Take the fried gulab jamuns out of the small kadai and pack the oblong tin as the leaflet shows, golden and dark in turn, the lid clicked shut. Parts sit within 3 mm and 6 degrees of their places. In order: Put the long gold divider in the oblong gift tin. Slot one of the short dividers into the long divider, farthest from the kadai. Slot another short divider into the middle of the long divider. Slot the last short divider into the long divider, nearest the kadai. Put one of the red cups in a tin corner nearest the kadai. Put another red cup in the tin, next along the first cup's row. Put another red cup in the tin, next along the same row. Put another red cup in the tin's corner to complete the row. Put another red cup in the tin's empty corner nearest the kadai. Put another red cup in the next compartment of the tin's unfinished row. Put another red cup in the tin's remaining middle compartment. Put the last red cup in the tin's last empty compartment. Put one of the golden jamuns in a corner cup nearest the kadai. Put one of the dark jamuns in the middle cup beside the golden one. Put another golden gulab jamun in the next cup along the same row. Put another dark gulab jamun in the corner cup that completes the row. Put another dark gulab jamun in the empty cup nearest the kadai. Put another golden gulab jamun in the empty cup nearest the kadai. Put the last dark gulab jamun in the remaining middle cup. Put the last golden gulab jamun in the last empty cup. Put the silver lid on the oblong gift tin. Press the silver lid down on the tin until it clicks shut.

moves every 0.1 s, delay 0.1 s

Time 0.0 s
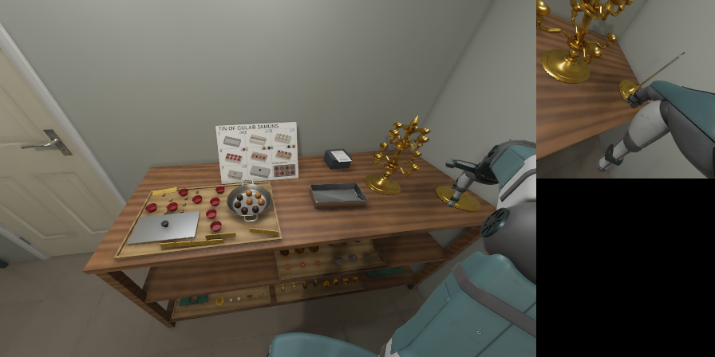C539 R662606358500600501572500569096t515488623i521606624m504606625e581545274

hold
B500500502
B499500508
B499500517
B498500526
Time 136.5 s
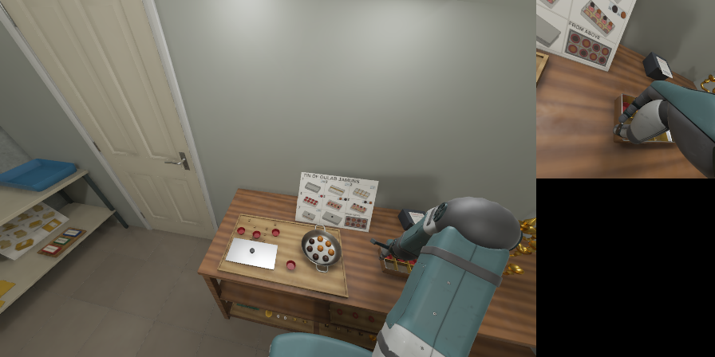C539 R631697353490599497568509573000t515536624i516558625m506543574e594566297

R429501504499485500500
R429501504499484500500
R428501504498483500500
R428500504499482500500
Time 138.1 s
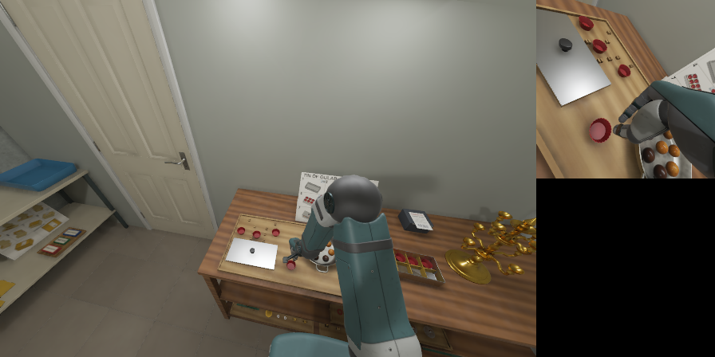C539 R533702355502599488485512598000t515536624i516558625m506543574e544562309

R498500500
hold
hold
R496510502500499500500
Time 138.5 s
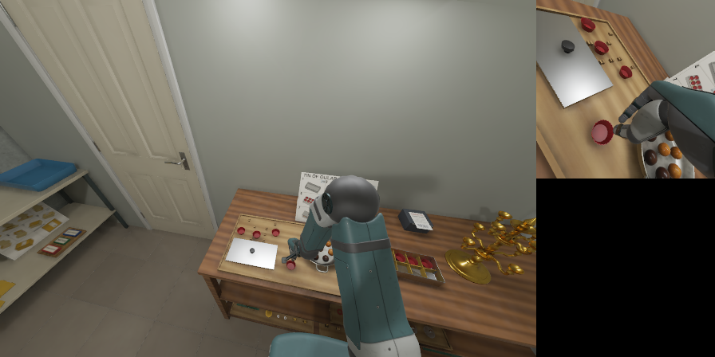C539 R532703355502599488485512598000t515536624i516558625m506543574e543562309

R493519504500498500500
R494523504
R497522502
R499518500
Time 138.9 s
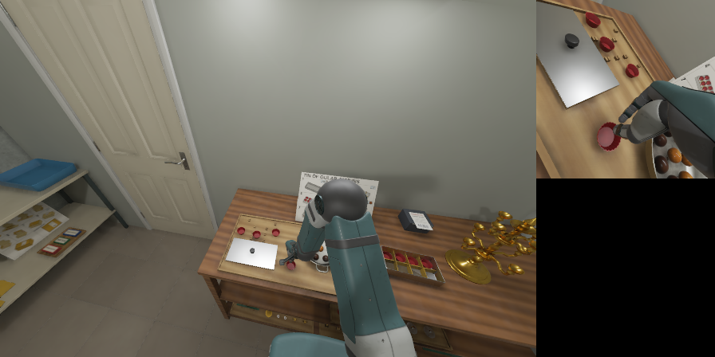C539 R530710356502599488484512598000t515536624i516558625m506543574e542568313

R500514500
R500508500
hold
hold
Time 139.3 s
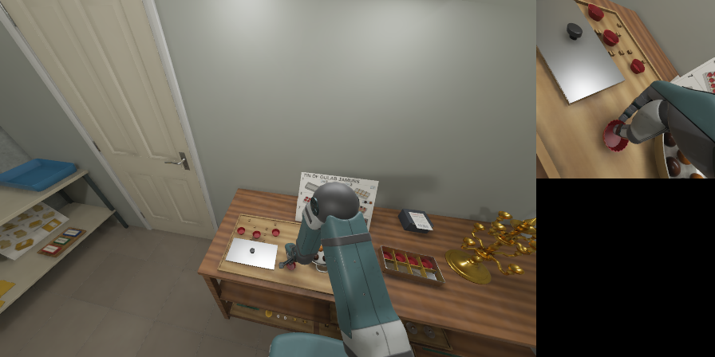C539 R530715356502599488483512598000t515536624i516558625m506543574e541573317

hold
Rt500504500i501496500
hold
Rt500504500i501495500
Rt499504500i500495500
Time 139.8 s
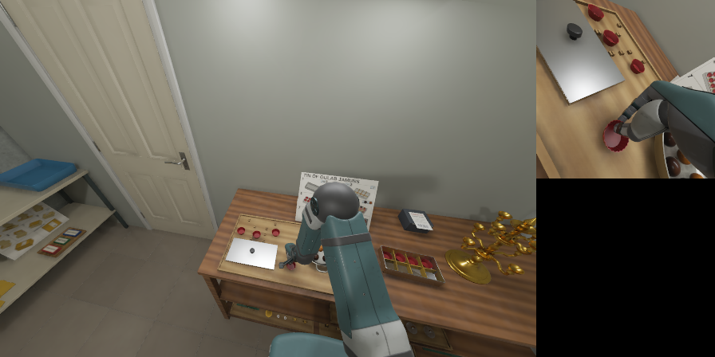C539 R530715356502599488483512598000t516539624i517555625m506543574e541573317

R500492500i500497500
R500478500t500503499i500496498m500500499
R505464499500501500500t501504498i501495498m500500497
R514455499501504500500t501507498i501494498
